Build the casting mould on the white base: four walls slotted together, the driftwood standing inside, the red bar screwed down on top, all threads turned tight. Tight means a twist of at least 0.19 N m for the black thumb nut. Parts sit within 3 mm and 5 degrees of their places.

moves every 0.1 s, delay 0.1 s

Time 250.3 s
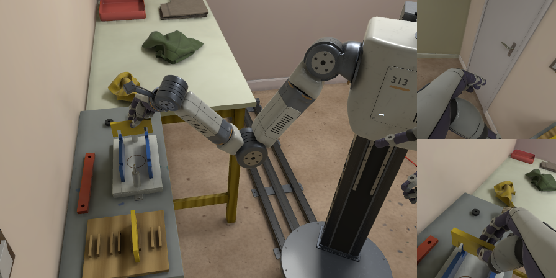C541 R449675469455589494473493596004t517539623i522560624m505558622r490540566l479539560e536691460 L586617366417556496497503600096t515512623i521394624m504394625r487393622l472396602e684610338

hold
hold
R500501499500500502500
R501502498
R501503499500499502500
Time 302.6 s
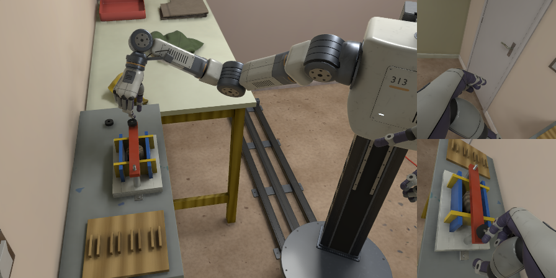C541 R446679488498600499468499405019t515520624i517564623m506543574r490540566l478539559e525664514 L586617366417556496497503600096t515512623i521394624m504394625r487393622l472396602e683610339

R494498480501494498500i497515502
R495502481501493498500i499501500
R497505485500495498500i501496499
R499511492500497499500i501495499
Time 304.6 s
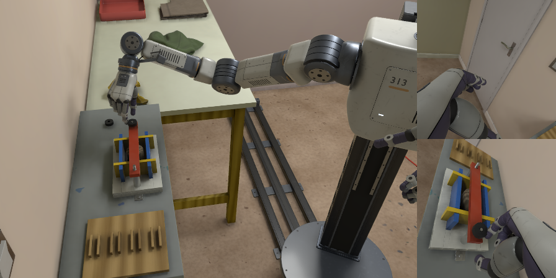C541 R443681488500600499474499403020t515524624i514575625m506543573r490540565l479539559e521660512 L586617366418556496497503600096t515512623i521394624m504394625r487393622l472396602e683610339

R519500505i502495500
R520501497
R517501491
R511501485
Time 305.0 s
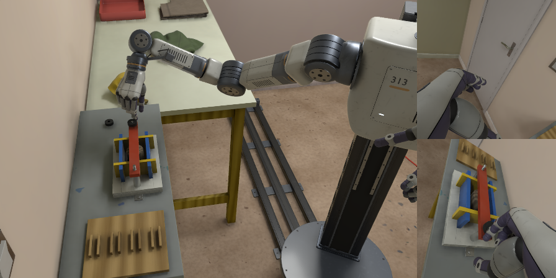C541 R449681490499600500474499403018t515522624i516568625m507543574r490540566l479539559e525663515 L586617366417556496497503600096t515512623i521394624m504394625r487393622l472396602e683610339

R505501482i500503500
R497500482i499504500
R490500485i499505501
R485500489i499506501
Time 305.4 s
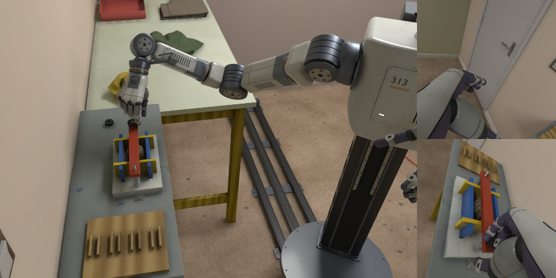C541 R451681484500600500475500403018t515522624i516568625m507543575r490540566l479539559e527666514 L586617366417556496497503600096t515512623i521394624m504394625r487393622l472396602e683610339

R482500495
R481501503i498503500
R483501509
R490501514i499498500
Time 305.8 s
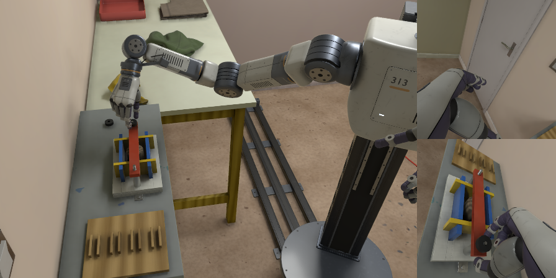C541 R444681482500600500475500403022t515522624i515576626m507543575r490540566l479539559e523663511 L586617366417556496497502600096t515512623i521394624m504394625r487393622l472396602e683610339

R496500517i500496499
R503499517i500495499
R508500516
R514500512i501492499
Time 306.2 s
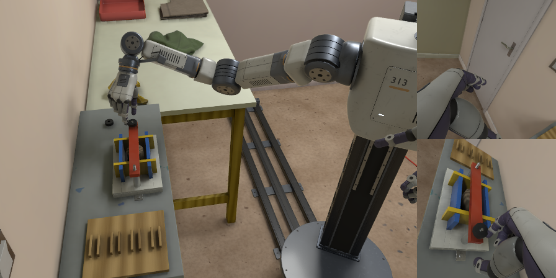C541 R443681488500600500475499403023t515522624i513577625m507543575r490540566l479539559e521660512 L586617366417556496497502600096t515512623i521394624m504394625r487393622l472396602e683610339

R520500507i502491499
R522500498i502493500
R519500490e513510505
R511500485i500501501
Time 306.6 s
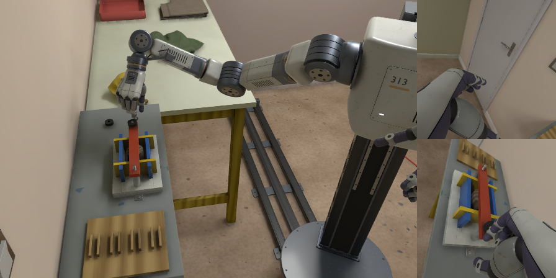C541 R449681490499600500475499403018t515522624i516568625m507543575r490540566l479539559e525664514 L586617366417556496497503600096t515512623i521394624m504394625r487393622l472396602e683610339

R504501483i499503500
R496501483i499504500
R491500485i499505500
R485500489i499507501
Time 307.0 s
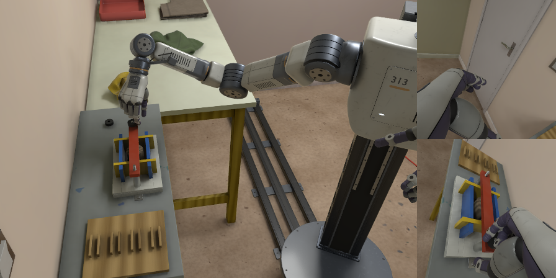C541 R451682484500600500475500403017t515522624i516566625m507543575r490540566l479539559e527665514 L586617366417556496497503600096t515512623i521394624m504394625r487393622l472396602e683610339

R482500494i498508501
R484500498
hold
R499500501
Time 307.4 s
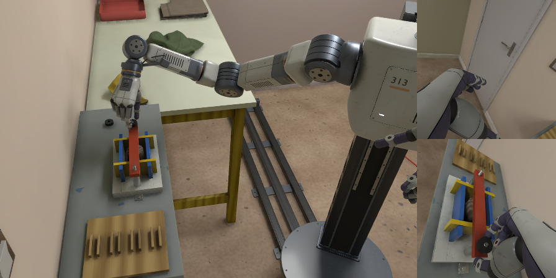C541 R445681481500600500475500403022t515522624i514575626m507543575r490540566l479539559e523663512 L586617366417556496497502600096t515512623i521394624m504394625r487393622l472396602e683610339

Ri500497500
hold
Ri501495500
R499500501
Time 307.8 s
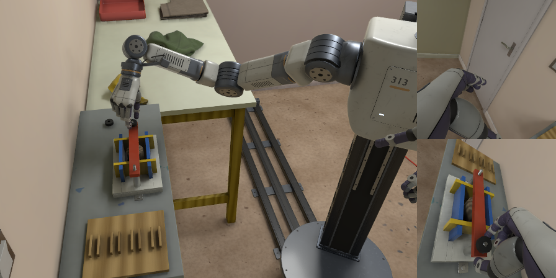C541 R445681481500600500475500403021t515522624i514574626m507543575r490540566l479539559e523663512 L586617366417556496497502600096t515512623i521394624m504394625r487393622l472396602e683610339

R495500505i501495499
R491501509i501495499
R491501514
R495501517i500493499
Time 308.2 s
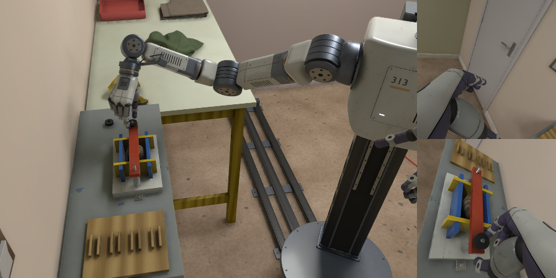C541 R443681483500600500475499403022t515522624i515574626m507543575r490540566l479539559e522661512 L586617365417556496497502600096t515512623i521394624m504394625r487393622l472396602e683610339

R502501519
R509500517i501492499
R515500512501500499500i502492499
R519500506i502493499
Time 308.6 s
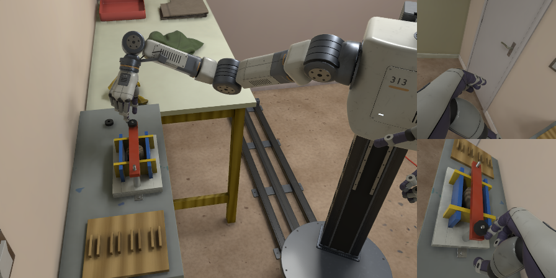C541 R443682489500600499474499403019t515522624i514570625m507543575r490540566l479539559e522660513 L586617366418556496497503600096t515512623i521394624m504394625r487393622l472396602e683610339

R520500498
R517500492i500501500
R511501486i499504501
R504501483i499505501
